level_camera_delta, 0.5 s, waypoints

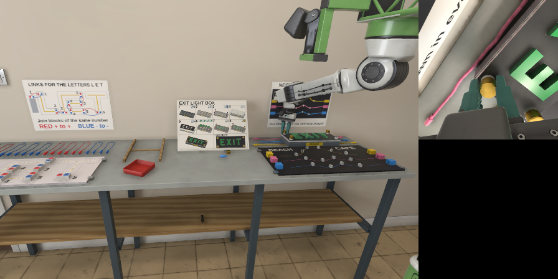R 502 471 1395, -1 100 0, 83 0 -56, 24. Base. Camera 537, 1 36 93, 100 -2 0

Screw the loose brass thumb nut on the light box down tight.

R502499502500457500515 B500500500
